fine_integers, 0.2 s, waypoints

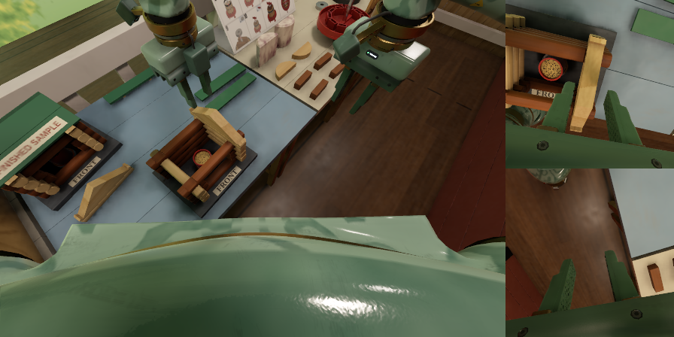R 395 -201 1047, 0 -1 -100, 76 65 -1, 36. L 428 107 1037, 1 1 -100, 76 -65 0, 36. Base. Camera 133 -2 1325, 39 -1 -92, -2 -100 0
39525,-20078,104727,-13171,-28516,120,3587,42798,10657,103722,-28475,-13195,-117,3600,0,0,0

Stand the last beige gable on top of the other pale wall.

39579,-20082,104781,-13173,-28514,121,3587,42754,10659,104975,-28490,-13211,-90,3600,-1,16,-2
